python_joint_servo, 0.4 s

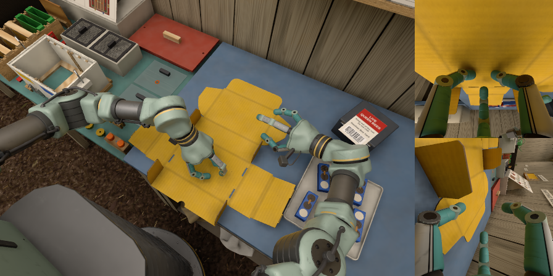R joints 67 25 -73 31 -58 86 85, 665 -131 876, 15 93 -34, 53 22 82, 74, tips 0 -45 147, 39 23 147, -39 22 147. L joints 58 16 -69 97 -140 90 78, 472 -71 823, 3 -47 -88, 84 49 -23, 33, tips 0 23 146, 21 -13 146, -22 -12 147. Torso joints 344. Base. Camera 265 -237 1524, 35 31 -88, 58 -81 -5
right.servo_j([1.162, 0.436, -1.278, 0.541, -1.013, 1.494, 1.481])
right.gripper.move(0.074)
right.move_thumb(0.000, -0.045, 0.147)
right.move_index(0.039, 0.023, 0.147)
right.move_middle(-0.039, 0.022, 0.147)
left.servo_j([1.012, 0.286, -1.212, 1.699, -2.439, 1.569, 1.369])
left.gripper.move(0.033)
left.move_thumb(0.000, 0.023, 0.146)
left.move_index(0.021, -0.013, 0.146)
left.move_middle(-0.022, -0.012, 0.147)
torso.move(0.344)
base.move(0.000, 0.000, 0.000)

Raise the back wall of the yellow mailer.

right.servo_j([1.116, 0.528, -1.258, 0.755, -0.999, 1.374, 1.563])
right.move_thumb(0.000, -0.046, 0.146)
right.move_middle(-0.039, 0.023, 0.147)
left.servo_j([0.999, 0.283, -1.216, 1.686, -2.438, 1.561, 1.364])
left.gripper.move(0.035)
left.move_thumb(0.000, 0.026, 0.147)
left.move_index(0.022, -0.012, 0.147)
